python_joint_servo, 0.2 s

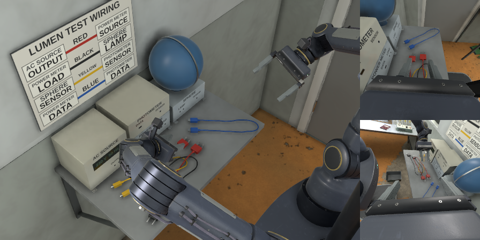R joints 33 -1 0 109 42 78 45, 378 -256 282, 32 79 -52, 94 -20 29, 110. L joints 10 46 15 90 35 49 65, 528 21 122, 2 -83 -55, -100 0 -3, 43. Torso joints 526. Base. Camera -38 630 1138, 45 -50 -74, -75 -67 0
right.servo_j([0.581, -0.019, 0.007, 1.909, 0.727, 1.363, 0.778])
right.gripper.move(0.110)
left.servo_j([0.171, 0.802, 0.261, 1.563, 0.606, 0.858, 1.142])
left.gripper.move(0.043)
torso.move(0.526)
base.move(0.000, 0.000, 0.000)

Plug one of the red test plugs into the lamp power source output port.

right.servo_j([0.581, -0.019, 0.007, 1.909, 0.727, 1.364, 0.777])
left.servo_j([0.105, 0.947, 0.239, 1.428, 0.584, 0.846, 1.170])
